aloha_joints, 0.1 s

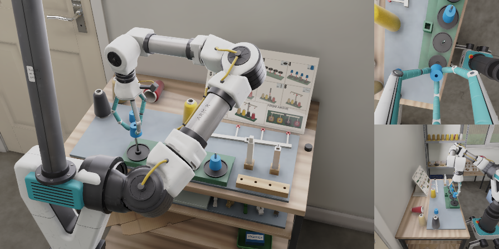R joints 130 29 -105 110 -67 82 96, 450 -13 153, 1 0 -100, -94 34 -1, 29, tips 0 -22 199, 19 11 199, -16 9 199. Torso joints 197. Base. Camera -488 -485 1103, 70 22 -68, 26 -96 -4
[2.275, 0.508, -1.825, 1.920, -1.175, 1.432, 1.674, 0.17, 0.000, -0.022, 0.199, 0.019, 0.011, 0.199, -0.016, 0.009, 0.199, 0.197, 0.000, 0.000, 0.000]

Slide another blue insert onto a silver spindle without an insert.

[2.270, 0.509, -1.830, 1.931, -1.176, 1.425, 1.680, 0.08, 0.000, -0.014, 0.197, 0.006, 0.004, 0.195, -0.004, 0.002, 0.195, 0.197, 0.000, 0.000, 0.000]
